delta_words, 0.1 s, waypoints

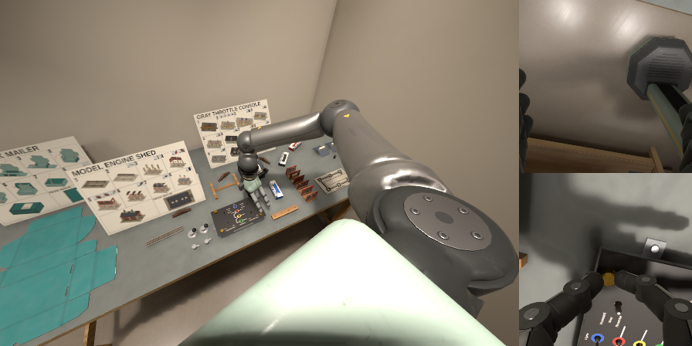R -37 682 454, 1 100 1, 68 0 -73, 8, tips 0 -11 145, 23 90 139, 0 15 146, -23 90 139. L -547 356 -135, 0 100 0, 82 0 57, 126, tips 0 76 145, 23 -74 147, 0 -74 147, -23 -74 147. Base. Head -34 49. Camera 740, 0 75 66, 100 0 0

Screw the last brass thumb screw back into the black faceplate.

R left 1 near 2 cw 11 close 1t500499500i500504498m500501500r500503498 L right 0 B500501500 E501500
